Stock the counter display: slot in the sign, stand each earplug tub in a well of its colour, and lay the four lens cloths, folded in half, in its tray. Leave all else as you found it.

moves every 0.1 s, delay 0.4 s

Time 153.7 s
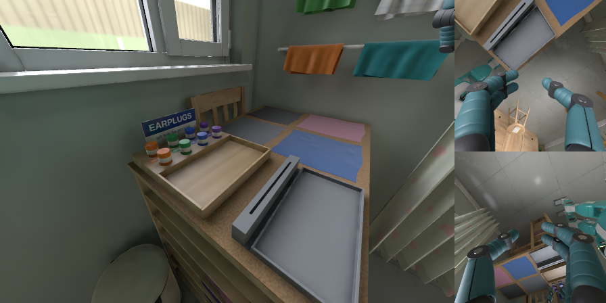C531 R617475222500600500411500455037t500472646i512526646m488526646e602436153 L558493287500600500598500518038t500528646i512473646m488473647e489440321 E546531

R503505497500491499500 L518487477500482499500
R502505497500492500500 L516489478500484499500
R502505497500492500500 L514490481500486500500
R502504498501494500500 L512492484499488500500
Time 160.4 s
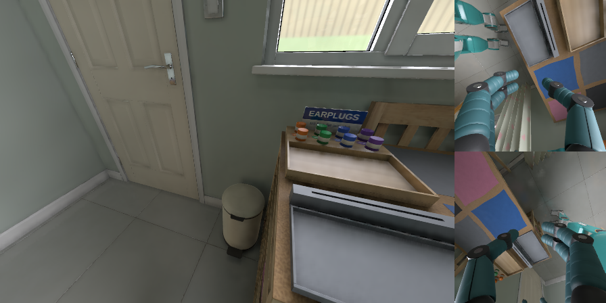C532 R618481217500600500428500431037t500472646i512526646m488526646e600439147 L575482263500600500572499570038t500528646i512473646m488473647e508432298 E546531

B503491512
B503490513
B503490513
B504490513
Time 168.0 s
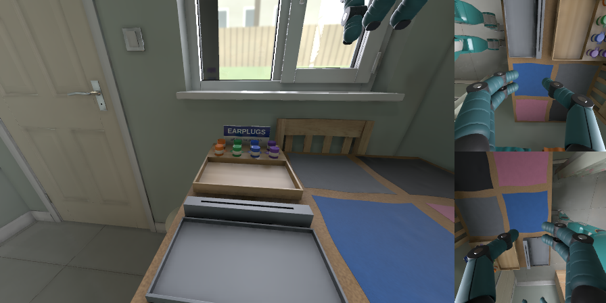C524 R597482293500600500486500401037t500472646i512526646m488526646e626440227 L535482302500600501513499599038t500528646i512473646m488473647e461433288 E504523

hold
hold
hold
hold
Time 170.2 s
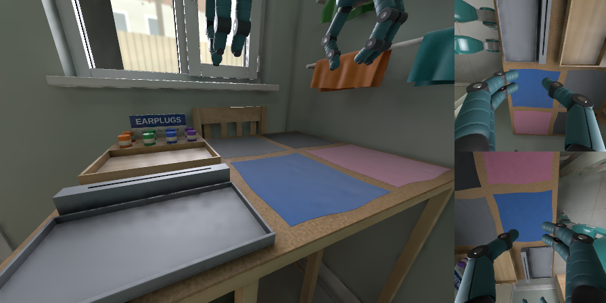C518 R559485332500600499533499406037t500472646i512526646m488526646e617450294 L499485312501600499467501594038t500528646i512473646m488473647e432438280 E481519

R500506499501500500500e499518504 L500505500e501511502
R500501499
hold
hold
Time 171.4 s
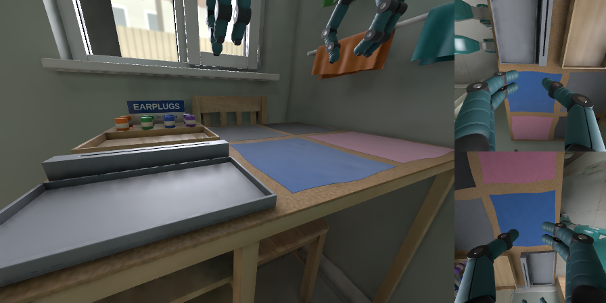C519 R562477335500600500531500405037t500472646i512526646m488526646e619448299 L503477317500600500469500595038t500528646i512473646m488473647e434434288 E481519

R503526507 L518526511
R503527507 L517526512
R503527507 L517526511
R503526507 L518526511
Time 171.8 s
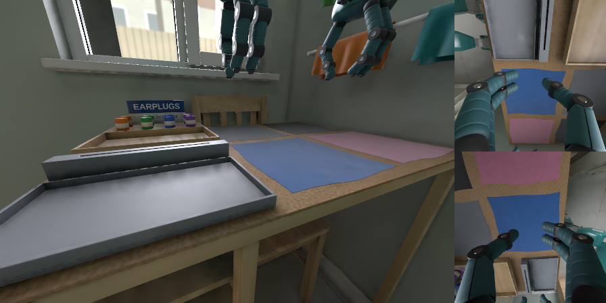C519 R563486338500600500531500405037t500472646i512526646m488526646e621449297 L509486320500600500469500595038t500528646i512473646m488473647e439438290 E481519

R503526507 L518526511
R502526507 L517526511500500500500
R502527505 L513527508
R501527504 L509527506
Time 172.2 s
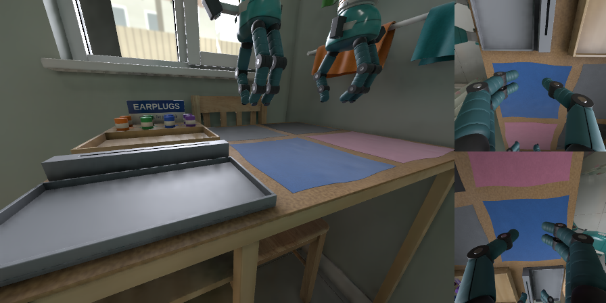C519 R565497341500600500531499405037t500472646i512526646m488526646e622450295 L517498325500600500469500595038t500528646i512473646m488473647e448444292 E481519

R500524502 L505524503
R500521501 L501521501
R500516500 L500515500
R500511500 L500511500
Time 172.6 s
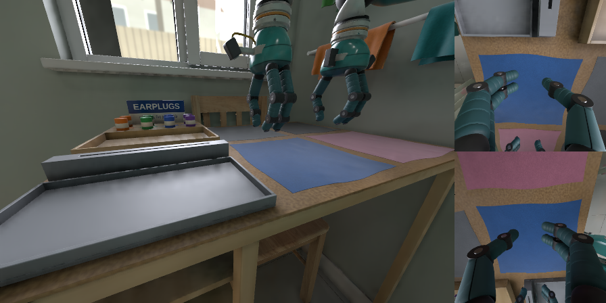C519 R566509343500600500531499405037t500472646i512526646m488526646e623453296 L523509329500600499469500595038t500528646i512473646m488473647e457451293 E481519

R500505500 L500506500
hold
hold
hold
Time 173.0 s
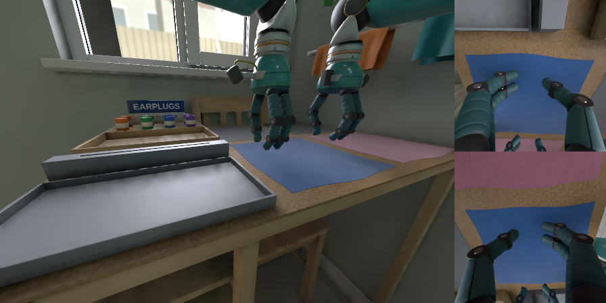C519 R566517344500600500531500405037t500472646i512526646m488526646e623456296 L524517329500600500469500595038t500528646i512473646m488473647e458456293 E481519

R500502500 L500501500
R500504500 L500503500
R500506500 L500505500
R500508499 L500506500
R501509499 L500507499
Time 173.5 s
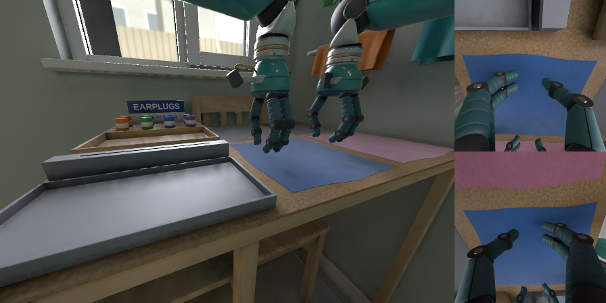C519 R566518344500600500531500405037t500472646i512526646m488526646e623456296 L524518330500600500469500595038t500528646i512473646m488473647e458457293 E481519

R501509499 L500508499
R500508500 L500507500
R500506500 L500506500
R500504500 L500504500
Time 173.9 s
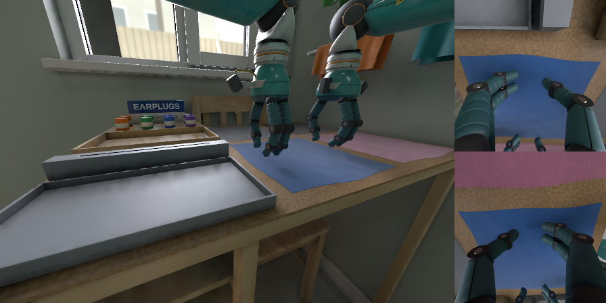C519 R566521343500600500531500405037t500472646i512526646m488526646e623457296 L524521330500600500469500595038t500528646i512473646m488473647e458458293 E481519

R500503500 L501503499
R500502500
L500501500
hold
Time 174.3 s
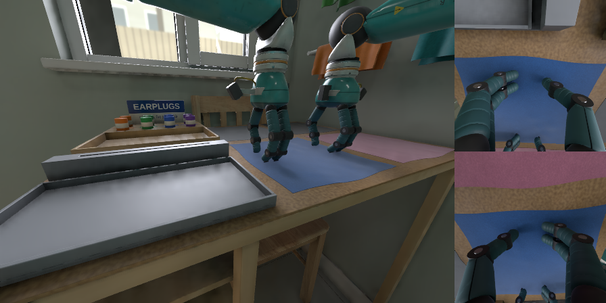C519 R566524343500600500531500405037t500472646i512526646m488526646e623458296 L524524329500600500469500595038t500528646i512473646m488473647e458460293 E481519

Ri500501501
Rm500501501
R500502500
R500503500499500500500 L500502501499500500500
hold
R500504500499500500500i500502501 L500503500499500499500
R500504500499500500500 Lt500501500
L500503500499500500500
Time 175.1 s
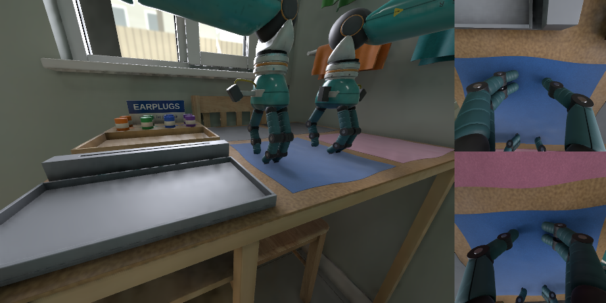C519 R566525343500600500531500405037t500472646i512526646m488526647e623458297 L524524329500600500469500595038t500528646i512473646m488473647e458460293 E481519

Rt500499500
Ri500502501m500502500
Rt500504500i500497500m500496500 Lt500497500i500504500m500504500
Rt500505500i500495500m500495500 Lt500493500i500507500m500507500
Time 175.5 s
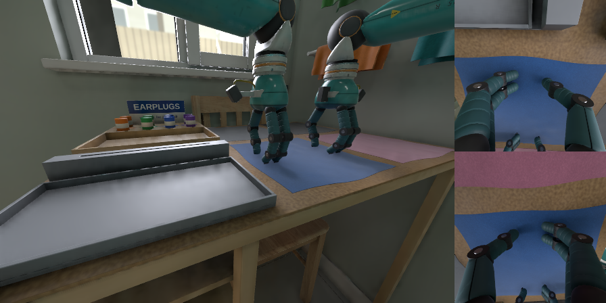C519 R566525343500600498531498405037t500473646i512526647m488526647e623459297 L524524330501600499469501595038t500528645i512473646m488473647e458461293 E481519

Rm500495500 Lt500497500i500502500m500503500
Rt500506500i500495500m500495500 Lt500493498i500504499m500505498
Ri500495500m500495500 Lt500492498i500504499m500505498
Rt500506500i500495500m500495500 Lm500504499
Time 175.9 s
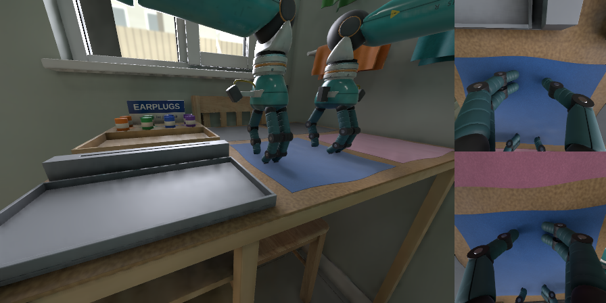C519 R566525343500600498531498405035t500473646i512526647m488525647e623459297 L524524330501600499468501595036t500528645i512475646m488474647e458461293 E481519

Rt500506499i500496500
Ri500498499m500497499 Lt500497500i500503500m500502500
Rt500509497i500496498m500495498 Lt500497500m500502500
Li500503500m500502500
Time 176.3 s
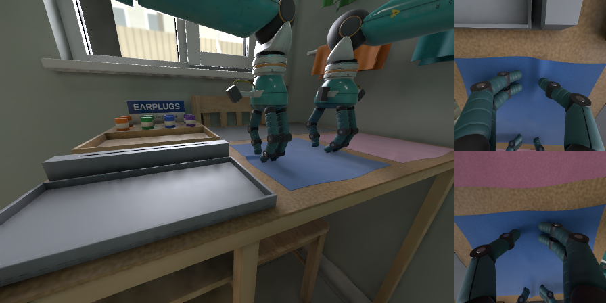C519 R566525344500600499531499405028t500475646i512521647m488521647e623459297 L524524330501600499468501595026t500522644i512479646m488479645e458461293 E481519

Rt500507498i500497499 Lt500497500m500502500
Lt500497499i500503499m500502500
Ri500498500 Lt500497499i500503499m500502500
Rm500498500 Lt500497499m500502500
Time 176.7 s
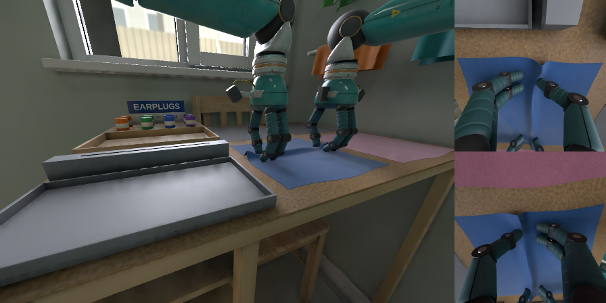C519 R566525344500600499531499405019t500480645i512517645m488515646e623459297 L524524330501600498468502595020t500518644i512481646m488482645e458461293 E481519

Rt500502500i500498500
Rt500502500
Rt500502500i500498500m500498500 Lt500498500i500503500
Rt500502500i500498500m500497500 Lt500498500m500501500
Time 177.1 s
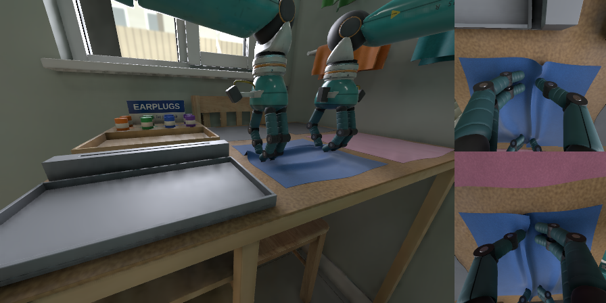C519 R566525343500600498531498405013t500484644i512515645m488514645e623459297 L524524330501600498468502595015t500517643i512483645m488485645e458461293 E481519

Ri500498500 Lt500498500
Rt500501500i500499500m500498500 Lt500497500i500502500m500501500
Rt500499501i500500501m500499500 Lm500501500
Ri500501501 Li500503500m500501500
Rt500498501 Li500502500
Rm500500501 Lt500500501
Li500501500m500499501
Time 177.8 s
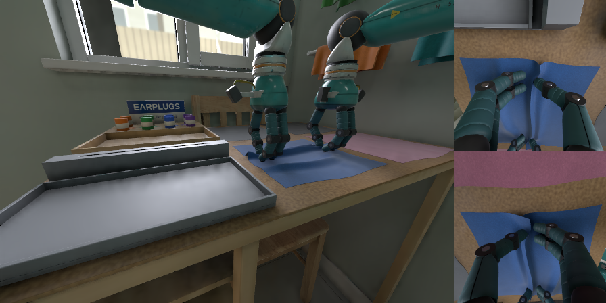C519 R566525343500600498531498405010t500486644i512513645m488513646e623459297 L524524329501600498468502595012t500514644i512485645m488486645e458461293 E481519

Rt500502500i500499500m500498500 Lt500497499i500504499m500502500
Rt500505499i500497500m500496499 Lt500496498i500505499m500503499
Ri500497499 Lt500496499m500504499
Rt500504499i500497499m500495499
Rt500503499i500497499m500496499 Lt500498500
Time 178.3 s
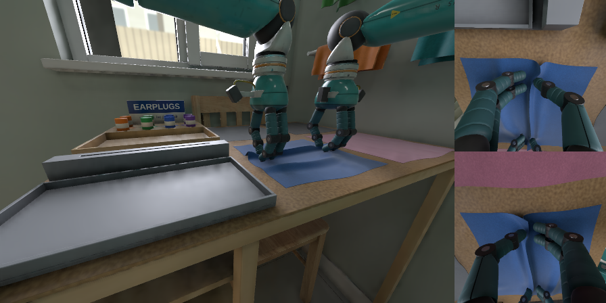C519 R566525343500600498531498405011t500485644i512513645m488513646e623459297 L524524329501600498468502595011t500514644i512485646m488487645e458461293 E481519

Lt500498500i500503500m500502500
hold
Ri500498500m500498500 Lm500502500
Lt500498500i500503500m500502500
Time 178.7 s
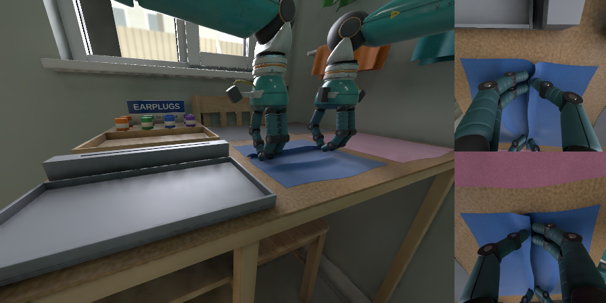C519 R566525343500600498531498405004t500490643i512511645m488510645e623459297 L524525329501600498468502595003t500510643i512489645m488490645e458461293 E481519

Ri500498500
Rt500502500i500498500 Lm500502500
Rt500506498i500495499m500495499 Lt500493497i500506498m500505498
Rt500513494i500490496m500490496 Lt500487493i500511495m500511495
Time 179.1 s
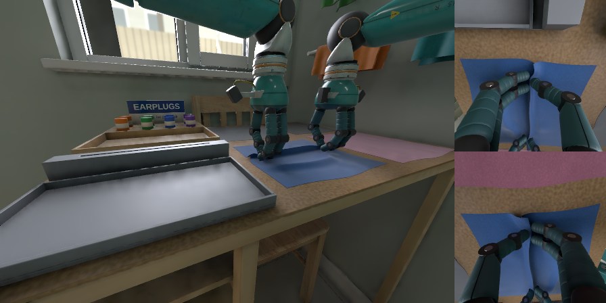C519 R566525343500600498531498405002t500490643i512510645m488508645e623459297 L524525329501600498468502595000t500508643i512491645m488492645e458461293 E481519

Rt500515492i500488495m500487494 Lt500484492i500513494m500513494
Rt500514493i500489496m500488495
Ri500490496
hold
Rm500489495 Li500512495
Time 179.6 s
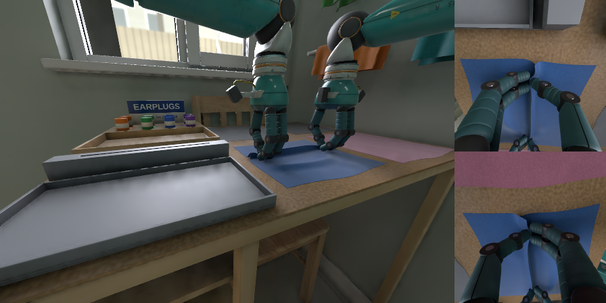C519 R566525343500600498531498405000t500493642i512507644m488506645e623459297 L524525329501600498468502595000t500508643i512492645m488493645e458461293 E481519

R500501499i500490496 L500500500
R500498499 L500497500
R501494500 L500494500
R500490500t500514493m500488495 L500490500t500486492m500512495
R500487500i500489495 L500487500
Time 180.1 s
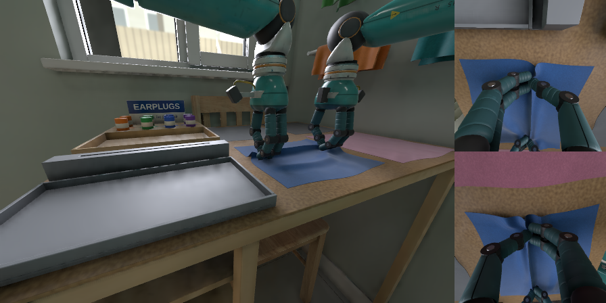C519 R566525343500600498531498405000t500494642i512505644m488505644e623459297 L524525329501600498469502595000t500505643i512494644m488494645e458461293 E481519

R500485500 L500485500
R501485500 L500484500
R501484500 L500483501
R500483500 L500483501t500485492m500512494
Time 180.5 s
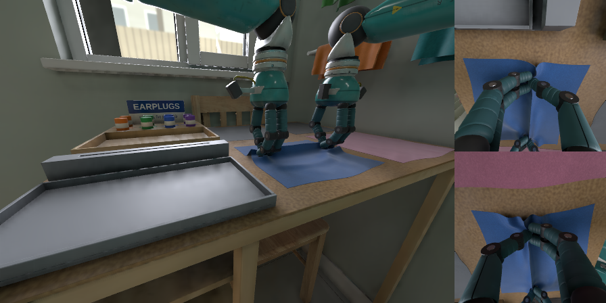C519 R566523343500600498531498405000t500494642i512505644m488505645e623458297 L524522329501600498469502595000t500505643i512495644m488494645e458460293 E481519

R500484500 L500484500
R500484500501500500500 L500484500
R500484500 L500483500501500500500
R500484500 L500484500
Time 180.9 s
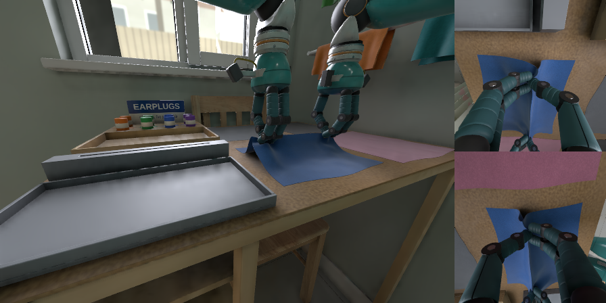C519 R566516343500600498531498405000t500495643i512505644m488505645e623455296 L524515329501600498469502595000t500506643i512495644m488494645e458456293 E481519

R500484500 L500484500
R500483500 L500483500
R500483500 L500483500
R500484500 L500484500
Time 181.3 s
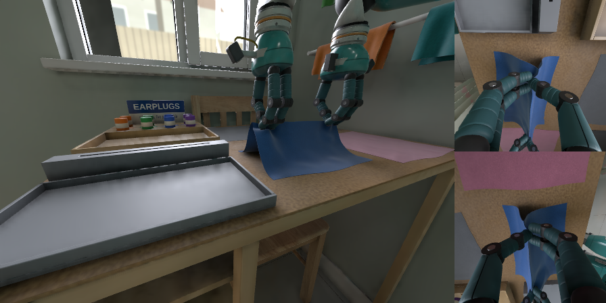C519 R566509343500600499531499405000t500495643i512505644m488505645e623453296 L524508329501600499469501595000t500505643i512495644m488494645e458452292 E481519

R500485500 L501484500500500501500
R500484500 L500484500
R501483500 L500484500
R500484500501500501500 L500484500
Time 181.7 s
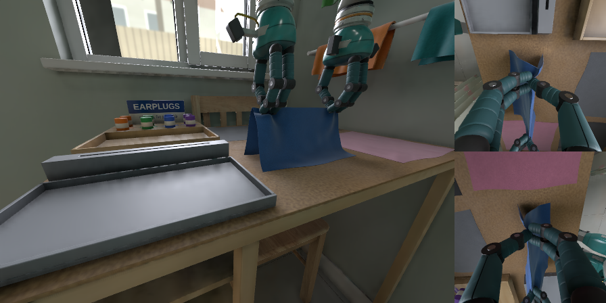C519 R566501343500600499531499405000t500495643i512505644m488505645e622452296 L524500329501600499469501595000t500505643i512495644m488494645e459448292 E481519

R500485500 L500484500501500500500
R500486500 L500486500
R500488500 L500488500
R500491500 L500490500
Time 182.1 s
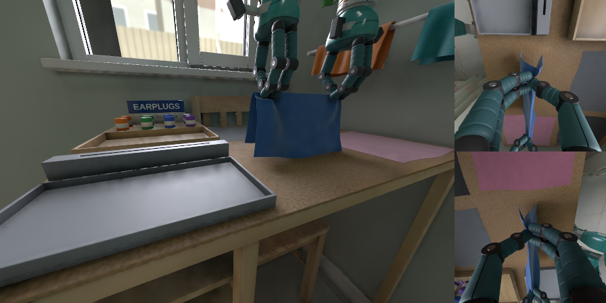C519 R566495343500600499531499405000t500495643i512505644m488505645e622451297 L524494329500600499468501595000t500505643i512495644m488494645e460444291 E481519

R500493500 L500493500
R500495500 L500496500
hold
hold
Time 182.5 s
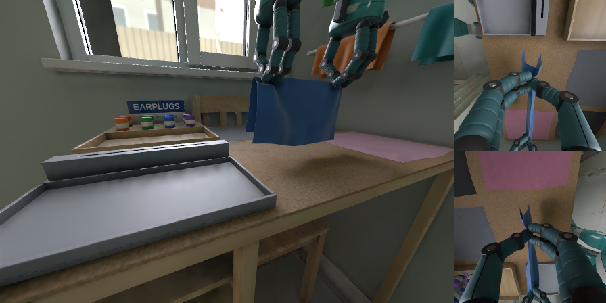C519 R566488343499600500531500405000t500495643i512505644m488505645e621451297 L524487329500600500468500595000t500505643i512495644m488494645e461440290 E481519

hold
hold
hold
hold
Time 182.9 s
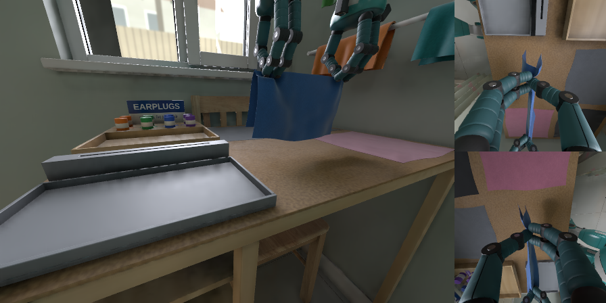C519 R566486343499600500531500405000t500495643i512505644m488505645e621451298 L524485329500600500468500595000t500505643i512495644m488494645e462439289 E481519

hold
hold
hold
hold
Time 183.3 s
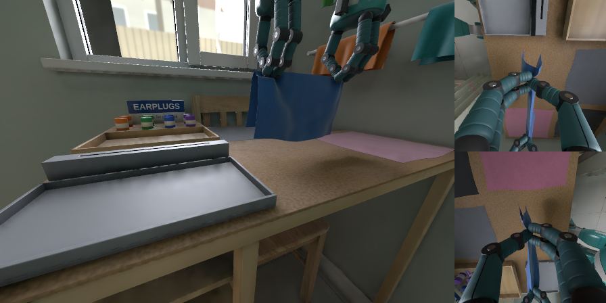C519 R566486343499600500531500405000t500495643i512505644m488505645e621451298 L524485329500600500468500595000t500505643i512495644m488494645e462439289 E481519

hold
hold
hold
hold
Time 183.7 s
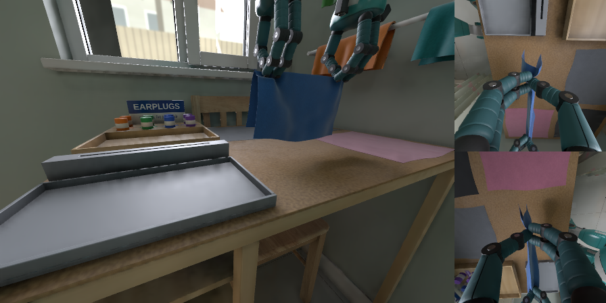C519 R566486343499600500531500405000t500495643i512505644m488505645e621451298 L524485329500600500468500595000t500505643i512495644m488494645e462439289 E481519

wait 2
R496500501e497498503 L496499502
R490499503501500500500e495502507 L490499504501500500500
R485498506502500501500e491509513 L484499505502500501500
R481498507503500501500e488510516 L481499507503500501500
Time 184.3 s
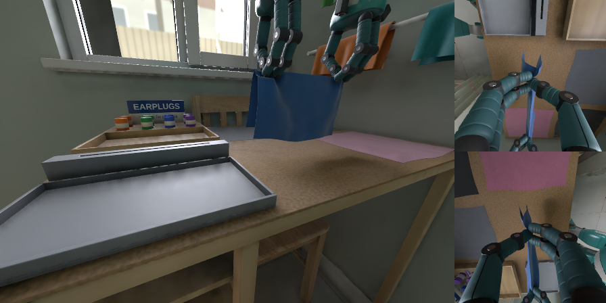C519 R566486343499600500531500405000t500495643i512505644m488505645e621451298 L524485329500600500468500595000t500505643i512495644m488494645e462439289 E481519

R477498508503500501500m500487494e487504515 L478498508503500501500
R475498509503500501500e484500516 L475498508503500501500
R473497510503499501500e483500516 L473498509503500501500
R473497510504499501500i500488495e483499515 L473497510503500501500
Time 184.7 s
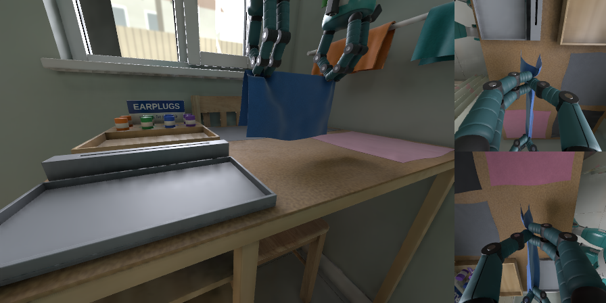C519 R561485345499600502531502405000t500495643i512505644m488505645e618452301 L519484331499600502468498595000t500505643i512495644m488494645e458439290 E481519

R473498510504500501500e483500514 L474498509503499502500
R473497510504500502500e484497512 L474498509504499502500
R474497510504500502500t500515492e483498512 L473498509504500502500
R474497510503500501500e481500513 L473497509503500501500
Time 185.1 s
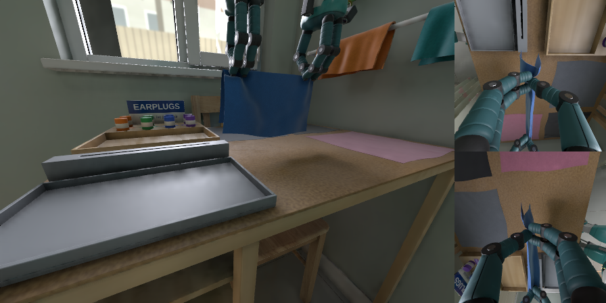C519 R552485349497600506532506405000t500495643i512505645m488505645e611453308 L510484335498600507469493595000t500505643i512495644m488494645e449438290 E481519

R473498510503500501500 L474499509503500501500
R474498510504500501500i500488494e480498511 L474498510503500501500
R474498509504500501500e481493509 L474498509503500501500
R474497509504500502500 L474498509504500502500
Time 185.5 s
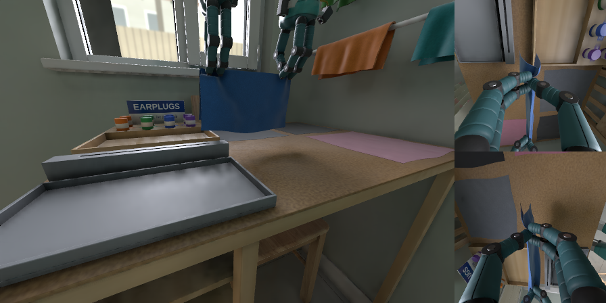C519 R539483355495599513532513406000t500494643i512505645m488504645e604452315 L497482340495599513468486594000t500505643i512495645m488494645e440437290 E481519

R473498509504499502500 L473498509504500502500
R473500510503499501500 L473500509503499501500
R473500510503500501500 L473500510503499501500
R473501509504500502500 L474501509503500501500
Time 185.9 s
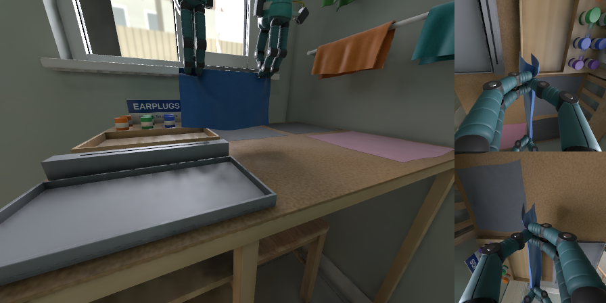C519 R527482359494598518531519407000t500495643i512505645m488505645e594451320 L485481345494598518468481593000t500505643i512495645m488494645e431437289 E481519

R474502509504500502500 L474502509503500501500
R474502510503500501500 L473503510504500502500
R474502510503500501500 L474503509504500502500
R474503509504500501500 L474503509503500501500
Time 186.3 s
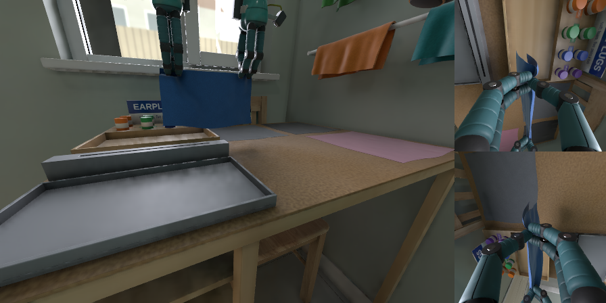C519 R510484362492597522533524409000t500495643i512505645m488505645e580453323 L468483346492597522466476591000t500505643i512495645m488494645e420439283 E481519

R474503509504500501500 L474503509503500501500
R473503510503500502500 L473503510503500501500
R473503510503500502500 L473502509503500501500
R474503510504500501500 L474502509503499501500
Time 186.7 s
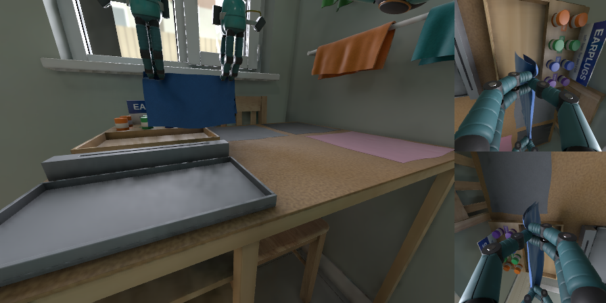C519 R498485366490596527533529410000t500495643i512505645m488505645e571454326 L457484350490596528467471590000t500505643i512495645m488494645e412440280 E481519

R474502509504499501500 L474503509504500502500
R473502509503499501500 L473503509504500502500
R473503510503500501500 L474503510503500501500
R474503509504500502500 L474503510503500501500
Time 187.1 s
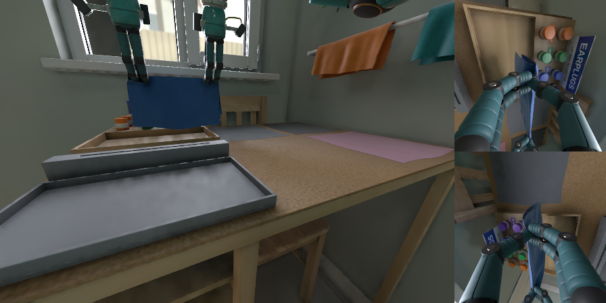C519 R486486371488594531532534412000t500495643i512505645m488505645e560455328 L445485355488594532467466588000t500505643i512495645m488494645e406442278 E481519

R477503508504500502500 L476503509503500501500
R480504507503500501500 L479504507503499501500
R486507505 L487507504
R493510503 L493510502501500501500
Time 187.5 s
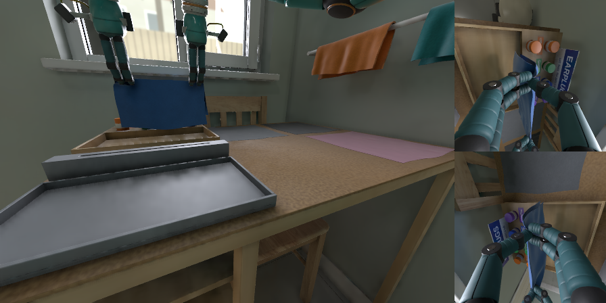C519 R480485378487592536531538413000t500495643i512505645m488505645e554453330 L438485363487592536470461587000t500505643i512495645m488494645e405442280 E481519

R498510501 L498510501
R500508500 L500507500
hold
hold
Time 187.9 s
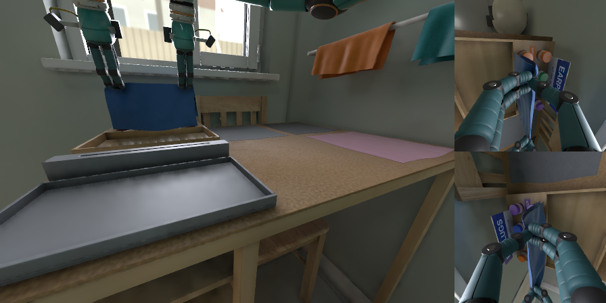C519 R472488381486591539530542414000t500495643i512505645m488505645e546454329 L431487366486591539469458585000t500505643i512495645m488494645e401444278 E481519

L500500500
R500500500
hold
hold
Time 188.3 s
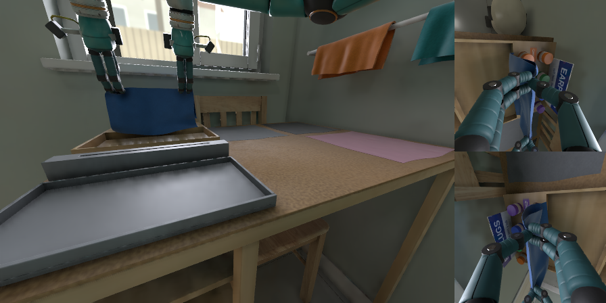C519 R472490381486591539530542414000t500495643i512505645m488505645e546456329 L430490366485591540470458585000t500505643i512495645m488494645e401445278 E481519

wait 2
R500502499 L501502499
R500503497 L501504497499500499500
R501505496 L500505496
R502506495499500500500 L501506495499500500500
R503507493498500499500 L503506492498500500500
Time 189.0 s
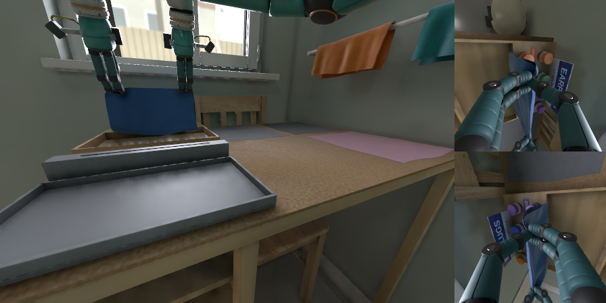C519 R472490381486591539530542414000t500495643i512505645m488505645e546456329 L430490366485591540470458585000t500505643i512495645m488494645e401445278 E481519

R503506491497500499500 L503506490498500499500
R504505490497500499500 L503505490498500499500
R504504490498500499500 L504504490497500499500
R504504490498500499500 L504504490497500499500
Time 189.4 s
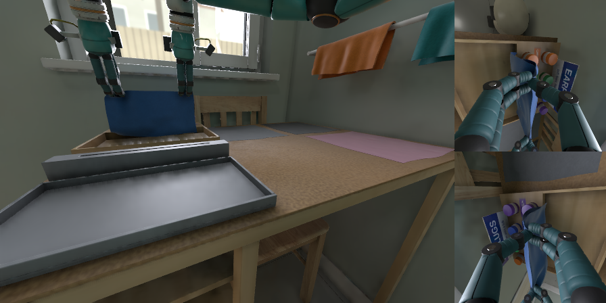C519 R472492379486591539531541414000t500495643i512505645m488505645e547457329 L431492364486591539469459586000t500505643i512495645m488494645e400446277 E481519

R504505490497500499500 L504505490497500499500
R504505489497500499500 L504505490497500499500
R504505490497500499500 L504505490497500499500
R503505491497500499500 L503506490497500499500e498498498
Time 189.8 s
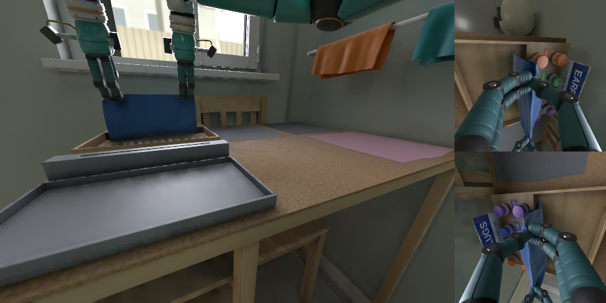C519 R474495374487593535531537413000t500495643i512505645m488505645e549458330 L432494359487593535469463587000t500505643i512495645m488494645e398447276 E481519

R503506491497500499500 L503507490497500498500
R503507490497500499500 L504506491497500498500
R504507491497500499500 L504507491497500499500
R503506492497500499500 L503506492497500499500
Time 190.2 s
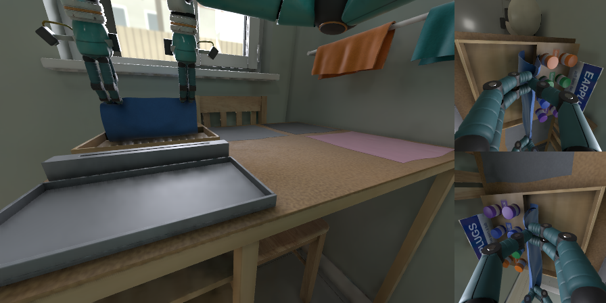C519 R476497370489594531532533411000t500495643i512505645m488505645e551459330 L434497355489594531468467589000t500505643i512495645m488494645e397447275 E481519

R502505494497500499500 L502506493497500499500
R501504495498500499500 L502504495
R501503496 L501503496499500500500
R501502498
